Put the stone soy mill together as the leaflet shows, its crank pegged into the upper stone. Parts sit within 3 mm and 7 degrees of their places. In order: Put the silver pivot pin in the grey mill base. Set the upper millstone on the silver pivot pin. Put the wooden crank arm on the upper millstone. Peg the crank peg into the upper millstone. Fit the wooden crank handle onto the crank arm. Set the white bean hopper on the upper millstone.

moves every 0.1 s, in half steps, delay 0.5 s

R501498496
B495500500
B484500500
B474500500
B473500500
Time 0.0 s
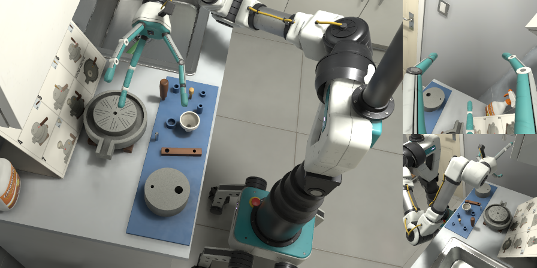C560 R490688375489528405401504513175t500404700i583548700m417548700e550731486

B484500500
hold
R494502500
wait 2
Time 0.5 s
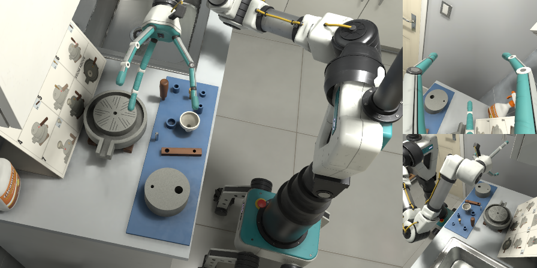C560 R500688372489528405401503512175t500404700i583548700m417548700e559731484

hold
hold
R503500499502500501500t500504500i496498500m504498500
R503502499504500499500t500510500i492495500m509495500
R502508501507500498500t500512500i490494500m510494500
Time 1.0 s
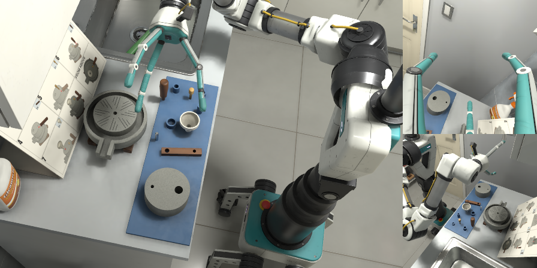C560 R500688373489528405401504513175t500404700i583548700m417548700e560731483

R501514503510500497500t500511500i490495500m509495500
R502520505513500498500t500511500i490495500m509495500
R502524507518500498500t500511500i491495500m509495500
R502532511525500496500t500511500i491494500m509495500
R502538513527502495500t500511500i491494500m509494500
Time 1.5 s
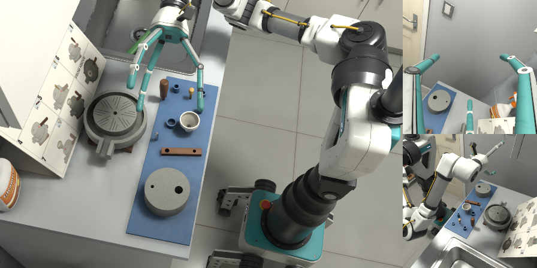C560 R500689373489529405401504513158t500414700i574543700m426543700e560730484

R501546515532502494500t500511500i491494500m509494500
R501552515536502496500t500511500i490495500m510494500
R500556517538502494500t500511500i490495500m510495500
R500558517539502493500t500511500i490494500m510495500
R502558518539502493500t500512500i490494500m510494500
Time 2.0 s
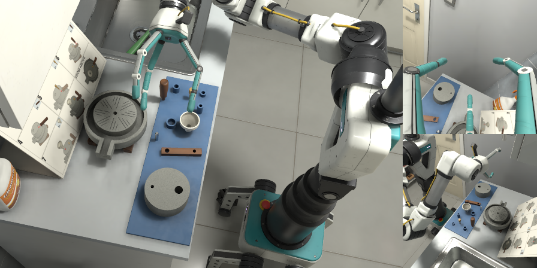C560 R500696376490543410401505513123t500433700i559534700m441534700e559726486

R502560518540502495500t500512500i490494500m510494500
R503562516540500495500t500512500i490494500m510494500
R501562515540500495500t500512500i489494500m511494500
R501562515538502494500t500512500i489494500m511494500
R501562515538502494500t500506500i491495500m510494500
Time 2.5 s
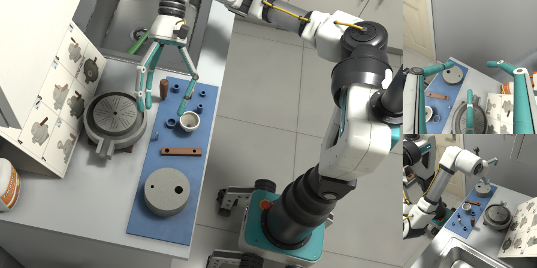C560 R500712382492568427402505516081t500455700i541524700m458524700e557718487

R501562515538502494500t500504500m505497500
R501562515536502496500t500505499i496497499m504498499
R500564513536502496500t500502500i499499500m501499500
R502564513536502496500e487480489
R502564513536502496500e487468493
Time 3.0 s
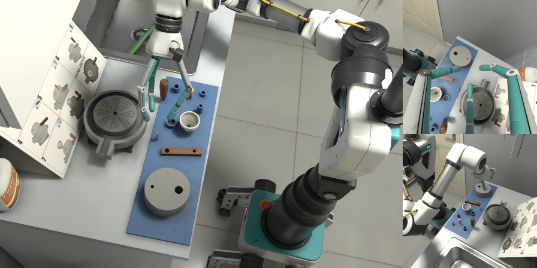C560 R500727387494586449402505518045t500471700i525515700m475514700e554713485

R500566513533504497500t500499500e487470493
R500566513531502496500e487466493
R500566511530502498500e487472489
R500562511529502497500
R504558508524502498500
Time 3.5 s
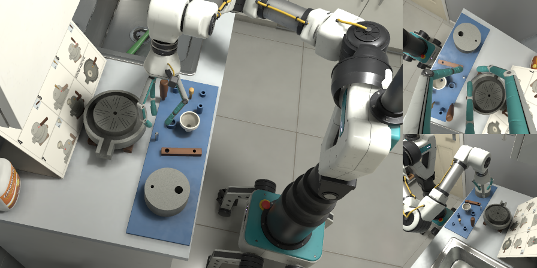C560 R500741392497596471402503521041t500474700i524513700m477513700e550709481

R502552507518502498500
R501546504515500499500e493498491
R501538503511500500500e495488496
R502528501e497482501
R503520499e501492503
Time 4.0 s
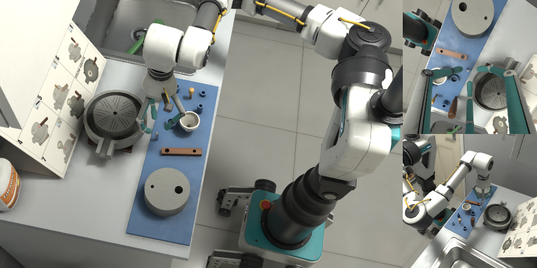C560 R500755396499600492403501523041t500473700i524513700m477513700e546704478

R503514499502500501500
hold
hold
hold
R501498498
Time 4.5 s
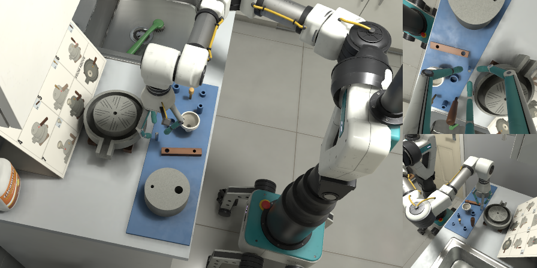C560 R500764398500600500403500523041t500473700i524513700m477513700e545703477

hold
hold
hold
R503496497
R504496495
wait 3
R501502498t500503500i497498500m503499500
R501510498t500509500i492496500m508496500
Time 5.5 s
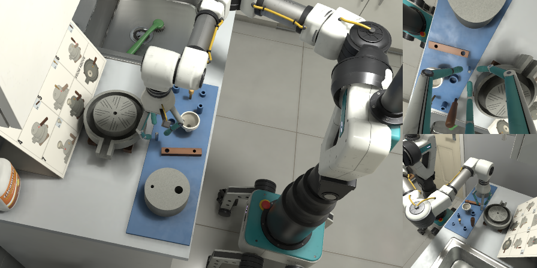C560 R500765398500600500403500523041t500473700i524513700m477513700e545703477

R503520499t500513500i489494500m511494500
R503528499t500503499i496498499m504498499
R503526499500502500500t500507498i490494497m510494497
R501520498t500501500i499500500m501500500
R501510498t500505499i495497499m505497499
Rt500499501i501501501m499501501
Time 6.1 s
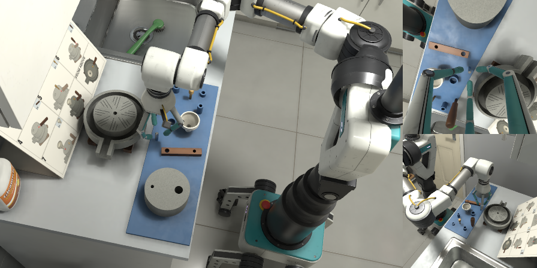C560 R500766397500600500403500523028t500480700i518510700m482510700e545704476

Rt500501500i498499500m502498500
Rt500506498i493496497m507495497
Rt500501500i499499500m501499500
Rt500499501i503502501m497502501
Rt500498502i504502502m496503502
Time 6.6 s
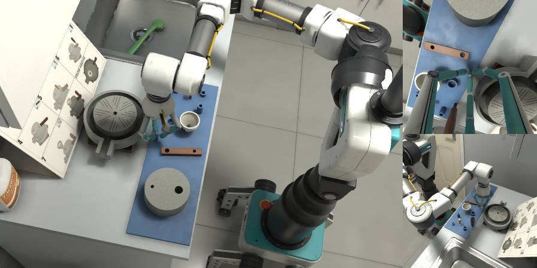C560 R500771397500600500403500524011t500487698i510506698m490506698e546706476

Rt500501501i500500501m500500501
Rt500501500i499499500m501500500
Rt500507497i492495497m508495497
Rt500503500i498499500m502499500
Rt500503499i497498499m503498499
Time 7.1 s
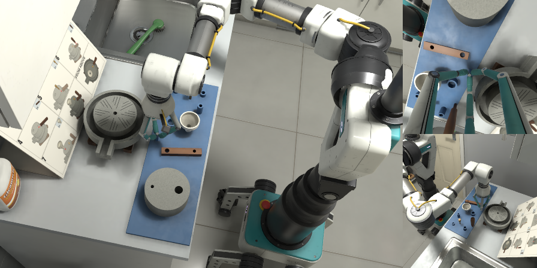C560 R500771397500600500403500524012t500487700i511506699m489506699e546706477

Rt500507498i491495497m508495497
Rt500511495i485491493m515491493
Rt500511496
hold
hold
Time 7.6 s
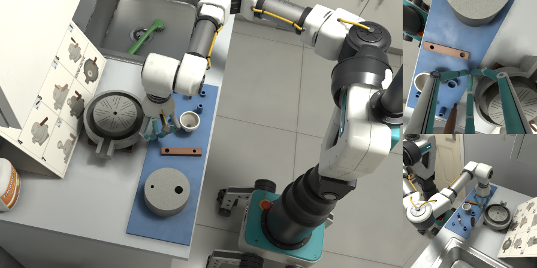C560 R500771397500600500403500524007t500490699i509505699m491505699e546706477

R501486498m514492494
R501470498
R496442499
R489416502
R467398509
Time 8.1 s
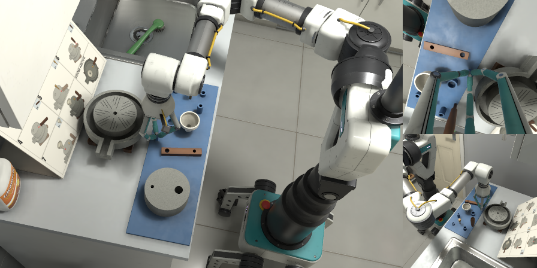C560 R500771398500600500403500524005t500491699i508505699m492504699e546706477

R443396518e489422490
R412416526e487420483
R391444531e481438470
R388480534e482474468
R399504532
